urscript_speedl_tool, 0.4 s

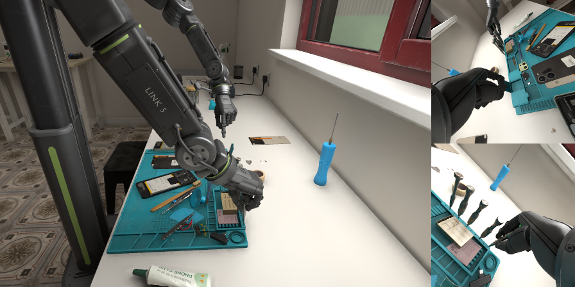R 69 356 410, 5 100 6, 97 -7 23, 3, tips 12 31 105, 20 47 105, 5 47 105, -8 35 52, -18 33 47. L 26 338 780, -6 100 -1, -38 -1 92, 0, tips 28 -65 79, 24 -89 104, 5 -33 54, -8 -32 49, -18 -31 46. Base. Camera 1180, 1 45 89, 100 -2 0

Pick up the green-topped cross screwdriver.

speedl(in_tool([0.001, 0.000, -0.033, 0.00, 0.00, 0.00]), a=5) # right
rq_move(255) # right
set_thumb([0.000, 0.000, 0.000]) # right
set_index([0.000, 0.000, 0.000]) # right
set_middle([0.000, 0.000, 0.000]) # right
set_ring([0.000, 0.000, 0.000]) # right
set_little([0.000, 0.000, 0.000]) # right
speedl(in_tool([0.000, 0.000, 0.000, 0.00, 0.00, 0.00]), a=5) # left
rq_move(255) # left
set_thumb([0.000, 0.000, 0.000]) # left
set_index([0.000, 0.000, 0.000]) # left
set_middle([0.000, 0.000, 0.000]) # left
set_ring([0.000, 0.000, 0.000]) # left
set_little([0.000, 0.000, 0.000]) # left
set_base([0.000, 0.000, 0.000])
